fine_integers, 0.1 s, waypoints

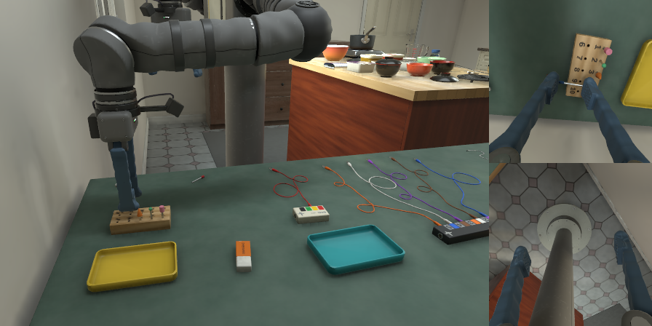R 290 178 211, 0 0 -100, 78 -62 0, 124. L 468 569 48, 1 2 -100, 21 98 2, 35. Camera 486 1138 336, -36 -85 -39, -92 39 1
29026,17787,21054,-28302,-13613,-2,12400,46825,56940,4768,3281,31197,266,3500

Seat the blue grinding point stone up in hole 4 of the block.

29030,17788,21055,-28302,-13613,-2,12400,46825,56940,3568,3298,31198,265,3287
